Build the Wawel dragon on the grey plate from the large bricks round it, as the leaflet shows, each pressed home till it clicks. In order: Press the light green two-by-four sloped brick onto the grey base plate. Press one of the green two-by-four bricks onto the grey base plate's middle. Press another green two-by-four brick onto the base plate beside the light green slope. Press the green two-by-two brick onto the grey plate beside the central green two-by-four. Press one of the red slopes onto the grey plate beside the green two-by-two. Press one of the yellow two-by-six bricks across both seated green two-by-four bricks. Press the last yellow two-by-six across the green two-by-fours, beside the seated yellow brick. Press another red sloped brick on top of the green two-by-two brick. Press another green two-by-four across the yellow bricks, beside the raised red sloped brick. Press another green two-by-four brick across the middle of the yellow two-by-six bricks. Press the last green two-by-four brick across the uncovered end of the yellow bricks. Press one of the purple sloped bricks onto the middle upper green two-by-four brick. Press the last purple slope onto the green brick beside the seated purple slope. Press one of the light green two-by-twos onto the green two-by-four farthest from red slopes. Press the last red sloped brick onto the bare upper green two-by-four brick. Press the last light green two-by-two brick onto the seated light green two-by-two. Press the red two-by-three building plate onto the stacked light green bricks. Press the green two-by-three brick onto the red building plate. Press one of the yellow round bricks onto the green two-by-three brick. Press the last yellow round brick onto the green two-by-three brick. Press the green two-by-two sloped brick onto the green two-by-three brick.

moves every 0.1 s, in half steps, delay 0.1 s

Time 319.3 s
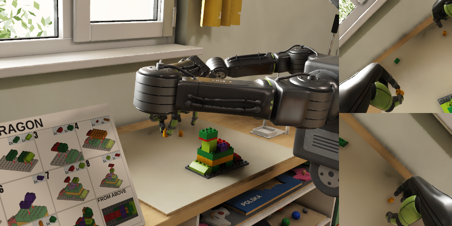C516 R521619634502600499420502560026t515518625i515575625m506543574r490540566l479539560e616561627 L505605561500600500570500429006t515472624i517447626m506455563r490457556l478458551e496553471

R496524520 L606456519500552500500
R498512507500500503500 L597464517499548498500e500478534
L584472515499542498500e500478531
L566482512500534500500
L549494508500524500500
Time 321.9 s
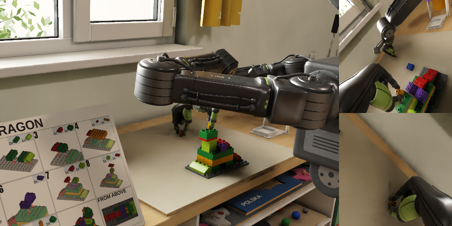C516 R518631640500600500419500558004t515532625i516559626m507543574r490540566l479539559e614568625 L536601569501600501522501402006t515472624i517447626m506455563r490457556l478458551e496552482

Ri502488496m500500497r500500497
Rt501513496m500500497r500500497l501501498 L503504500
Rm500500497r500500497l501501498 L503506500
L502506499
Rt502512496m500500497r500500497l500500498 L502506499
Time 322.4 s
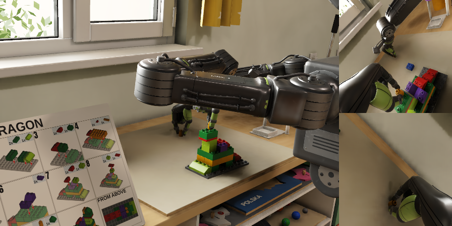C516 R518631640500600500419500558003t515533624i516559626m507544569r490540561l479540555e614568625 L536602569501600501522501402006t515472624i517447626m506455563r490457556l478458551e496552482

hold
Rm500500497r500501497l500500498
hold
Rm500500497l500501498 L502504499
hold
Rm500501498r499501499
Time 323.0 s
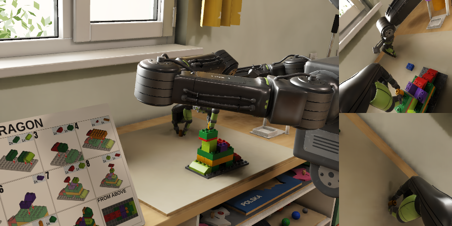C516 R518631640500600500419500558003t515533624i516559626m507544564r490541557l479541552e614568625 L536602569501600501522501402006t515472624i517447626m506455563r490457556l478458551e496552482

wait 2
Rr500502499l500501500 L502502499t501494498i501506498
R502496499 L502500499t500501500i500501500
R502484499 L502490499t500502500i500498500
R503470495502498499500 L500480500t500504500i500496500
R509454479502488499500 L490472503501504502500t500509500i498484500m500500502r500501502l500501501
R514444459500478500500 L474472509501508504500t501517499i499477499m500501505r501503503l501502505
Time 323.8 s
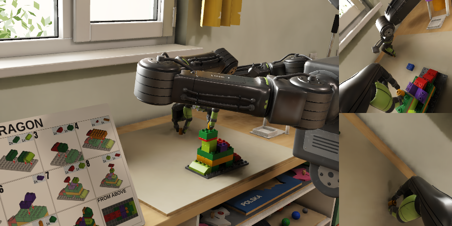C516 R518629639500600500418500558003t515533624i516559626m507545563r490543556l478542551e614567625 L536600570501600501522501402010t515475624i517445626m506455563r490457556l478458551e496551482

R521436435500466500500 L448490519502514509500t500510500i499481499m500501504r500502506l500501503e499496480
R525434415498456501500 L423510530505520512500t500502500m500501507r500501504l501502506
R527434406497450500500e529466515 L407524533503524513500t500496500i500498500m500500506e501512492
R529438399499446498500e522466510 L401530535503526513500m500500506r500500502e499520496
R529440393499444498500e515472505 L399532536503526516500r500500502l500500502
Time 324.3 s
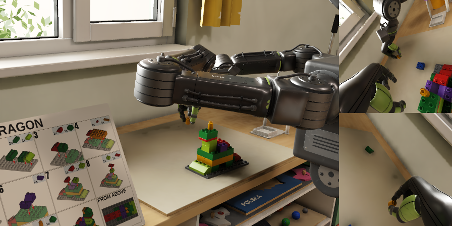C516 R523613621500600500404500528003t515533624i516559626m507545563r490543556l478542551e622559630 L519600576494600503507504400030t515485624i515423625m506457571r490460561l479461557e496552479

R531442392499444498500e507478502 L399534536504526517500r500500502
R534446392499442498500e503484500 L402536537503526516500r500500502
R532446390497442500500e495486497 L401536535502524517500r500500502
R532452390497442500500e486490493 L404540535502524517500r500500502
R531452392498442501500e477486488 L404540535502524517500
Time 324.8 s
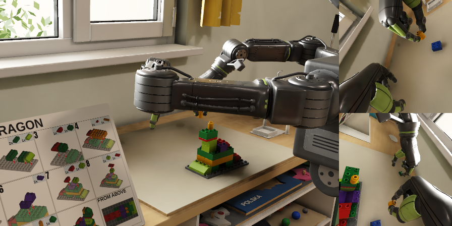C516 R531598593500600501403500477003t515533624i516559626m507545563r490543556l478542551e624553630 L492610586482598508483505402029t515484624i515423625m506456574r490460564l478461559e496558483

R529460401499448498500 L408544534499524517500
R525468415499456498500 L415544530499522517500
R521480432497464500500 L430544526499518514500
R517492449497474500500 L446540520499514511500
R511504472500486500500 L468530512499508508500
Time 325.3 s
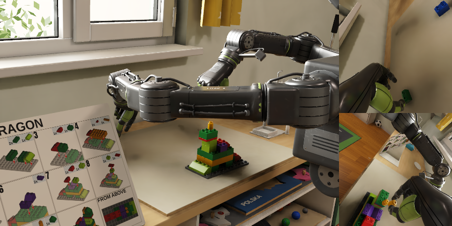C516 R538589569500600501422500437003t515533624i516559626m507545563r490543556l478542551e617550627 L467622594472595512463501407029t515484624i515423625m506456574r490460566l478461559e498567499

R506514492 L484522506500504506500
R503514500 L494512502
R503508500
hold
hold
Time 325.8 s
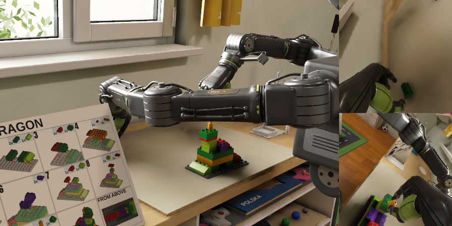C516 R539592565500600501426501433003t515533624i516559626m507545563r490543556l478542551e616552626 L462628597469594513459500409029t515484624i515423625m506456574r490460566l478461559e500571504

hold
R503502497500500506500 L503512497501502502500t500496500i500505500
R505508496498500510500 L503526497
R505516496 L502528499t500496500
R503520497 L503520503t500496500i500504500
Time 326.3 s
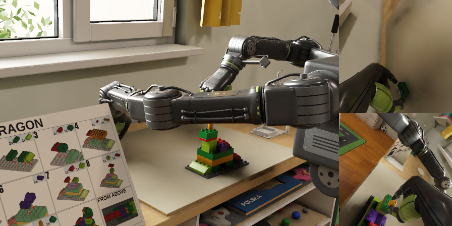C516 R539594565496600500426497433003t515533624i516559626m507545563r490543556l478542551e617553627 L462632596468594514459500409023t515481624i515427625m506456574r490460566l478461559e501573504

R501518502 L504512502i500504500
R500516503 Lt500497500i500504500
R500514503 Lt500497500i500504500
R503510500 Lt500496500i500504500
R503506500t503512497 Lt500499500i499500500
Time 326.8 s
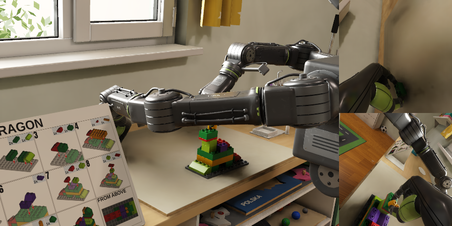C516 R538599565496600500426497433003t515533624i516559626m507545563r490543556l478542551e617557627 L462634597468594514458500409017t515477624i516432626m506456574r490460566l478461559e501575505

R503504500 Lt500497500i500504499m500500499
R503504500 Lt500492499i501509498m500500497r500500498l501500498
Lt501489498i502512497r500500497
R503504500 Lt501489497m500500497l501499497
Lt501487497i502512497m500500497r500500497
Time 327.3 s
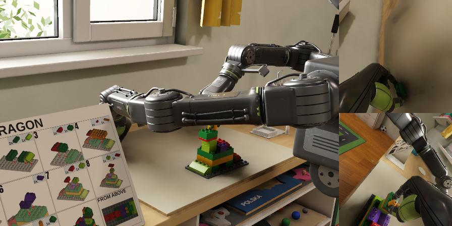C516 R538599565496600500426497433003t516533624i516559626m507545563r490543556l478542551e618557628 L462634596468594514458500409016t515476624i516434625m506456572r490460564l479461557e501575505

Li501512497m500500497r500500497l501500498
Lm500500497l500500498
Lm500500497r500500497l500500498
R503500500
R503496500 Lm500500497r500499497l500499498
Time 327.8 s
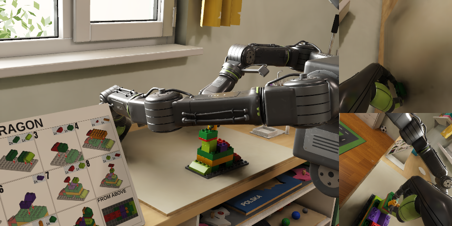C516 R538599565496600500426497433003t516534624i516559626m507545563r490543556l478542551e618557628 L462634596468594514458500409015t515475624i515434625m507456567r490460560l479460554e501575505

R503494500
R503496497t501511496i502487495
Lm500499498r500499499l500499498
hold
hold
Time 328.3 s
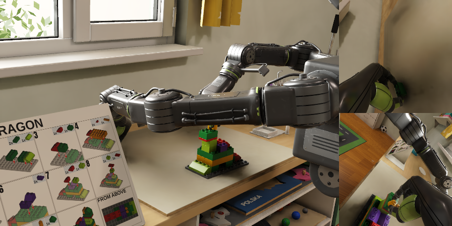C516 R538599565496600500426497433004t517533624i516558625m507545563r490543556l478542551e617557627 L462634596468594514458500409015t515475624i515434625m507456564r490459557l478459552e501575505

Lr499499499
Rt500512497
R500496500501500502500
R498496501503500500500
R498500501
R501504502
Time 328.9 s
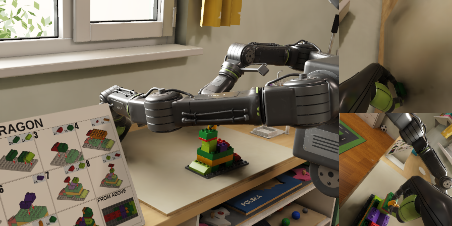C516 R538599565496600501426498433004t516532624i516558625m507545563r490543556l478542551e617557627 L462634596468594514458500409016t515475624i515434625m507455563r490458556l478458551e501575505

R503506500e500500500
R503506500e500498500
R503506500
R503508500
hold
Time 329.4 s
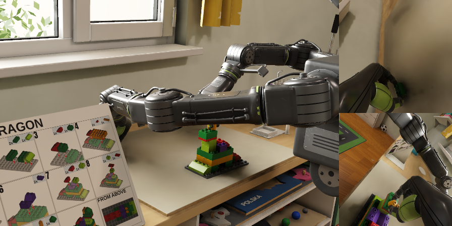C516 R538599565496600501426497433004t516533624i516558625m507545563r490543556l478542551e617556627 L462634596468594514458500409016t515475624i515434625m507455563r490458556l478458551e501575505

hold
R503498500
R503492500
R503492500
hold
R504496499
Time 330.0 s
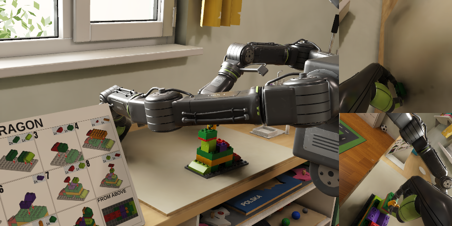C516 R538599565496600501426498433004t516532624i516558625m507545563r490543556l478542551e617556627 L462634597469594514458500409016t515475624i515434625m507455563r490458556l478458551e501575505

hold
hold
hold
R503496500503500497500
R503496500505500496500t500513496
R502500499
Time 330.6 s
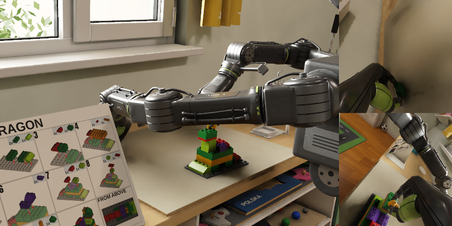C516 R538598565498600503426500433004t516532624i516558625m507545563r490543556l478542551e616555627 L462634596468594514458500409016t515475624i515434625m507455563r490458556l478458551e501575505

R502504499502500499500
R503506500
R503504500
R503504500 Lt500487497r500499500
hold
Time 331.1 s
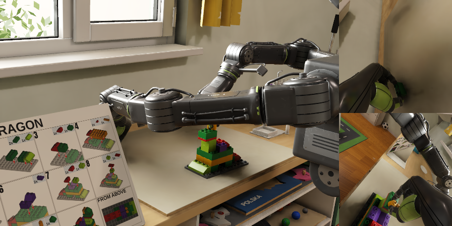C516 R538599565498600503426501433004t516532624i516558625m507545563r490543556l478542551e616555626 L462634596468594514458500409016t515475624i515434625m507455563r490458556l478458551e501575505

R503502500
hold
hold
R503504500
R503506500
R503508500
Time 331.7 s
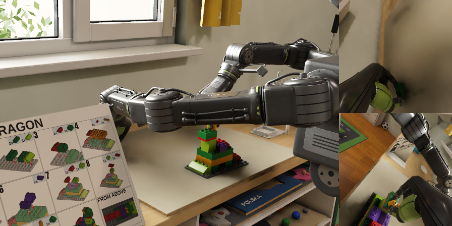C516 R538600565498600503426501433004t516533624i516558625m507545563r490543556l478542551e616555626 L462634596468594514458500409016t514475624i515434625m507455563r490457556l478458551e501575505

R503506500
R503506500
hold
hold
R503504500
Ri501489496
hold
hold
R503506500
R503508500
R503510500
R503512500
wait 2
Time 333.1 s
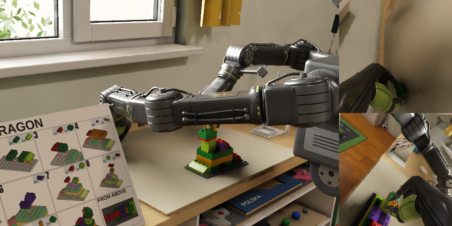C516 R538600565498600503426500433004t515532624i516557625m507545563r490543556l478542551e616556626 L462634596468594514458500409016t514475624i515434625m507455563r490457556l478458551e501575505

R503508500
R503504500
R503502500
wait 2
Rt501507498i501495498 L503484497
R503498500t500499500i500499500 L507468496500498500500
R503490500t500498500i500502500 L521452490500490500500
R504478502t500496500i500504500 L539442485500482500500e480450449
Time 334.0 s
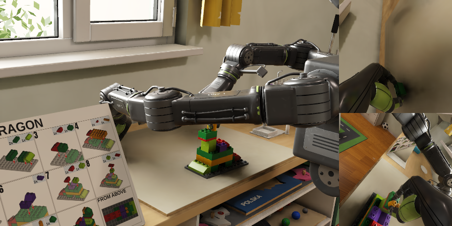C516 R538600565498600503426501433005t516531624i516558625m507545563r490543556l478542551e616556626 L463631596468594514459500409016t514475624i515434625m507455563r490457556l478458551e501573504

R509464511500500500500t500490500i499511500m500500502r500499502l500499501 L562436473500474500500e479440436
R517454520t500479500i499524500m500497504r500496503l501498505 L581436465500468500500
R531454542497500500500t500471500i499532500m500499507r500499505l500499503 L592438463502462499500e491460447
R546462566t500476500i500529500m500500506r500499503l501498505e563494527 L596442462500458497500e492474460
R556468584t499483499i500517500m499500506r500501505l500499504e579492530 L601444461499456498500
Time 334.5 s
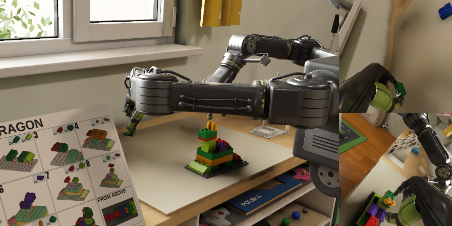C516 R541592570499600503426501433036t515511625i515582626m507542567r490540559l478540555e620553629 L479616588465594506482500402016t514475624i515434625m507455563r490457556l478458551e496560488

R561470590497500500500m499500505 L605440460500454500500
R560480585497500497500t500497500 L608444454500452500500
R551484572497500497500t500499500m500501502r500500502l501500501 L610446453500450497500
R537494552 L610450453500450497500
R524502534499500498500l501500501 L611452455499450498500e515448569
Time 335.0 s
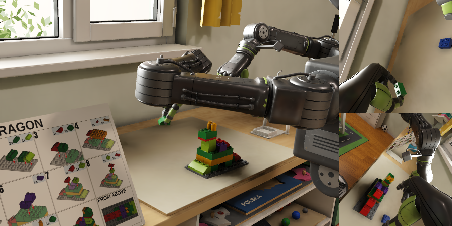C516 R556585591499600500426500433062t515494624i515599626m506543574r490541564l478539559e641553635 L506601576466594493524501403016t514475624i515434625m507455563r490457556l478458551e496553487

R513504518r500499501 L604458455497454500500e522444581
R507502508 L592464460497458500500e527450580
L576476466497466497500e530448566
L559488473496474498500e532446552
L538498483497484500500e526460536
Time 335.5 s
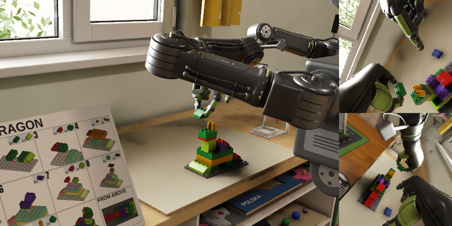C516 R559586597500600499426500433062t515494624i515599626m506544574r490540566l479539560e645555636 L532591565472594480561501421016t514475624i515434625m507455563r490457556l478458551e503537506

L518510493t502487497e513482518
L505514496e505488503
L500510497e502492499
L502504499e503492500
L502502499
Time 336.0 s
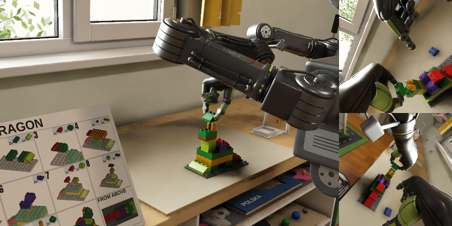C516 R559586597500600499426500433062t515494624i515599626m506544574r490540566l479539560e645555636 L535593563473594478565501424016t515475624i515434625m507455563r490457556l478458551e505534508

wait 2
R500498497
hold
R499498496 L500498497
L499498496
hold
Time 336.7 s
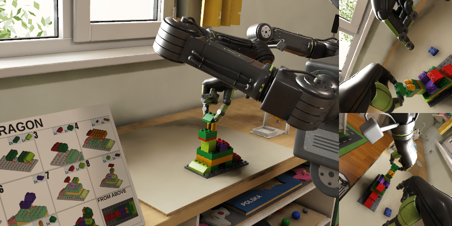C516 R559586596500600500426500433062t515494624i515599626m506544574r490540566l479539560e645555636 L535594563473594478565501424016t515475624i515434625m507455563r490457556l478458551e505533508

hold
L500500500
R500498497 L493502504499500498500
L485506505
L489514502
L497520500
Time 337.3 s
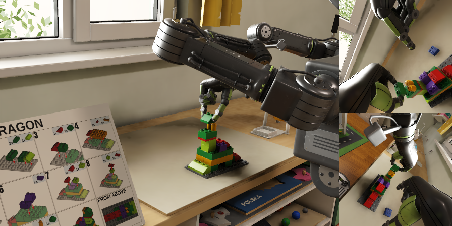C516 R559586596500600500426500433062t515494624i515599626m506544574r490540566l479539560e645555636 L534595564474594477565500424016t515475624i515434625m507455563r490457556l478458551e504534507

L503520500
L503516500
L503514500
L502510499
L500508497
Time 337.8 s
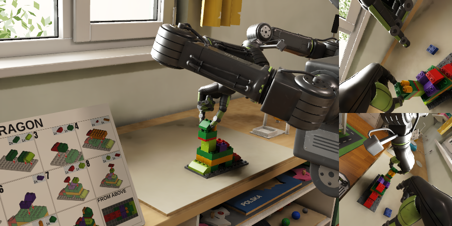C516 R559586596500600500426500433062t515494624i515599626m506544574r490540566l479539560e645555636 L533600564474594477565500424016t515475624i515434625m507455563r490457556l478458551e504537509

L500506497
L502506499
L502508499
L500506497
L500504497499500498500
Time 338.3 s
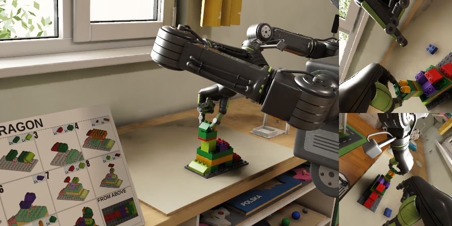C516 R559586596500600500426500433062t515494624i515599626m506544574r490540566l479539560e645555636 L533601564474594477565500424015t514475624i515433625m507455563r490457556l478458551e504538509

hold
hold
L500500497t502491498i502509498
L500498497t501497499i501503499
L500488497t500501500i500499500
L502476496t500503500i500497500
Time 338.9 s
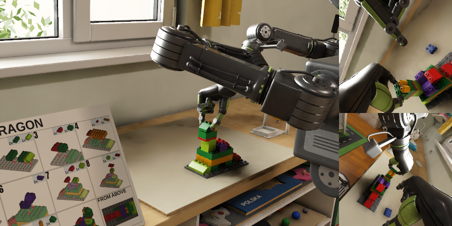C516 R559586596500600499426500433062t515494624i515599626m506544574r490540566l479539560e645555636 L533601564475594477565499424017t515476624i515433625m507455563r490457556l478458551e504538509

L503466497496496495500t499505500i499495500
L506466495494496490500t500509500i500490500m500501505r500502503l500502504
L505474488500496482500t500506500i500492500m500502507r500503504l500501503e492490470
L504486480508498475500t501503500m500502508r500502507l501502506
L506492476512498471500i500499500m500500506
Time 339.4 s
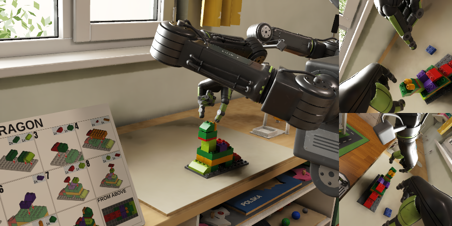C516 R559586596500600499426500433062t515494624i515599626m506544574r490540566l479539560e645555636 L535594562484596475567492426029t514484624i515423625m507457568r490459560l478460554e503535505

L508494475514500470500m500499504r500500504l500500503
L506494476514500470500r500500502l500500502
L506496479512500471500r500500502l500500502
L505502488508498482500m500500501
L503510495
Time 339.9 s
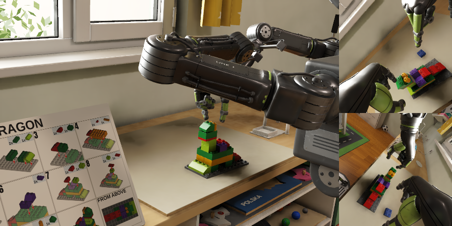C516 R559586596500600500426500433062t515494624i515599626m506544574r490540566l479539560e645555636 L537593557510599487564483425029t515484624i515422625m507456574r490460565l478461559e498541488

L503514500500500500500
L501512502
L502514499
L500522497
L502530496
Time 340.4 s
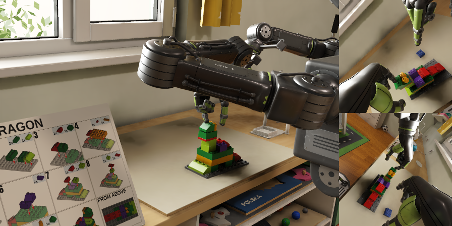C516 R559586596500600500426500433062t515494624i515599626m506544574r490540566l479539560e645555636 L537596558511599488564484425028t515484624i515425625m507456574r490460566l478461559e497543487

L503538495
Li501495502
Li501492502
L506522489i501491503
L508508488i501489503
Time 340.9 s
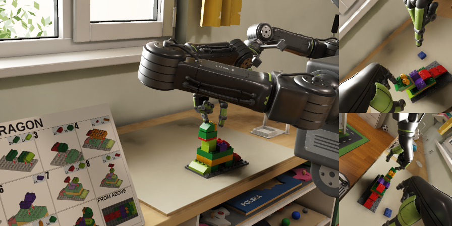C516 R559586596500600500426500433062t515494624i515599626m506544574r490540566l479539560e645555636 L536597558509599491565488425026t515484624i515428623m507456574r490460566l478461559e497544486

L508494491i501490503
L505484493i500491502e503484500
L503484497
Li499502499
Li500506498
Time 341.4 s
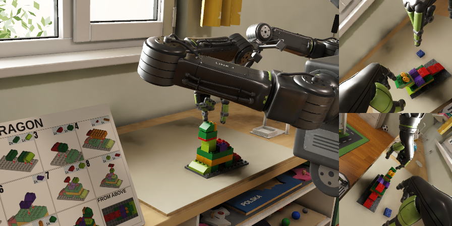C516 R559586596500600500426500433062t515494624i515599626m506544574r490540566l479539560e645555636 L538594557511599487564483425032t515484624i515417627m507456574r490460566l478461559e498542486

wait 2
Lt500501500
Lt500495500i500505500m500500499
Lt500500501i500500501m499500500
Lt500493499i500507499m500500499r500500499
L500498500t500501500i500499500m500500501r500500501
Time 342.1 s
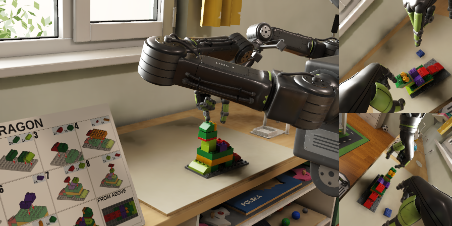C516 R559586596500600500426500433062t515494624i515599626m506544574r490540566l479539560e645555636 L538594557511598487564483425026t515482624i515425625m506456574r490460566l478461559e498542486

L497498505505504503500
L494498511509506508500r500500501
L492500512512506511500
L492500515513508510500
L492500515513508510500
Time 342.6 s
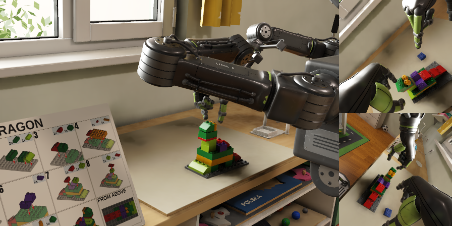C516 R559586596500600500426500433062t515494624i515599626m506544574r490540566l479539560e645555636 L536594559506599492562490422027t515482624i515424625m506456575r490460566l478461559e497542486

L492502512511506509500
L498512507508504506500
L501524502
L502526499
L500522500
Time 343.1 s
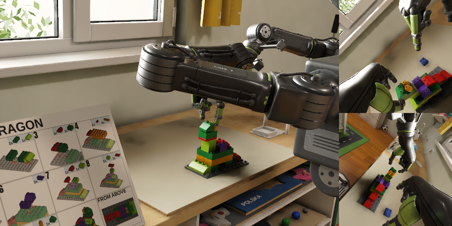C516 R559586596500600500426500433062t515494624i515599626m506544574r490540566l479539560e645555636 L534597562500600500558500419027t515482624i515424625m506456575r490460566l478461559e497546485

L500512500
hold
hold
hold
Lt500495500i499504500
L502500499
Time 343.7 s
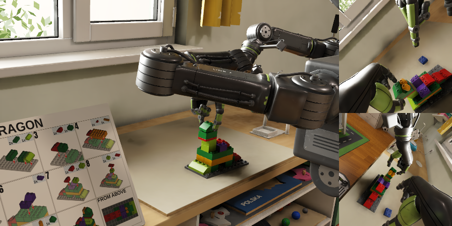C516 R559586596500600500426500433062t515494624i515599626m506544574r490540566l479539560e645555636 L534600562500600500558500419027t515482624i515424625m506456575r490460566l478461559e496548485

Lt500495500i500504500
L502498499t500496500i500505500
L502496499t500496500i500505500
Lt500496500i500505500
Lt500496500i500505500
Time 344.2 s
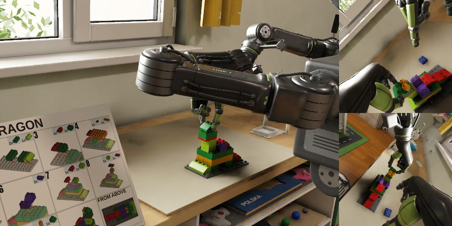C516 R559586596500600500426500433062t515494624i515599626m506544574r490540566l479539560e645555636 L534600562500600500558500419017t515475624i515430625m506457575r490460566l478461559e496548485

Lt500498499i500504499m500500499r500500499
Lt500493498i501508498m500500497r500500498l501500499
Lt501488497i502512497r500500497l501500497
Lm500500497r500500497
Lt501488497m500500497r500500497
Lm500500497r500500497l501500498
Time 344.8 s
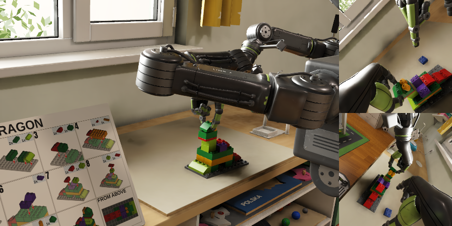C516 R559586596500600500426500433062t515494624i515599626m506544574r490540566l479539560e645555636 L534600562500600500558500419015t515474624i515433625m506456572r490460563l479461557e496548485

L502496499m500500497r500500497l501499498
L502492499
L502490499i501512497m500500497r500499497l500500498
L502490499
L502490499m500500497r500499497l500500498
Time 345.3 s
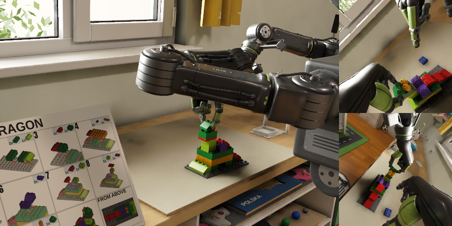C516 R559586596500600500426500433062t515494624i515599626m506544574r490540566l479539560e645555636 L534599562500600500558500419014t515474624i515432625m507456567r490459559l479460554e497547485

L502490499
L502492499m500499498r500499498
L502494499m500499498l500499499
hold
Lr499499499
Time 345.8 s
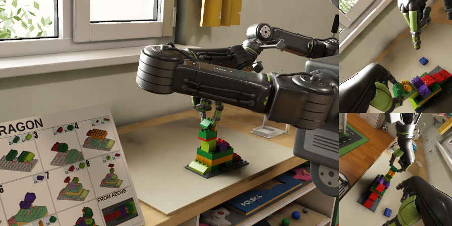C516 R559586596500600500426500433062t515494624i515599626m506544574r490540566l479539560e645555636 L534598562500600500558500419015t515474624i515432625m507455564r490458557l479460552e497546485

hold
hold
L500500503499492498500
L498502507497484500500
L500506506e502492517
L501510502500496500500
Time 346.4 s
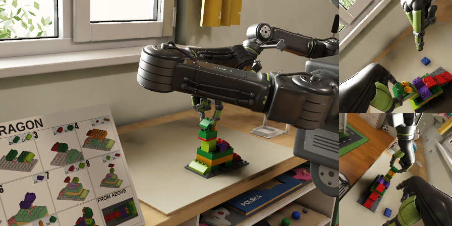C516 R559586596500600500426500433062t515494624i515599626m506544574r490540566l479539560e645555636 L534598563500600499564499423015t515474624i515432625m507455563r490458556l478459551e497546488

L502510499
L500506497
L502504499
L502504499
L502506499
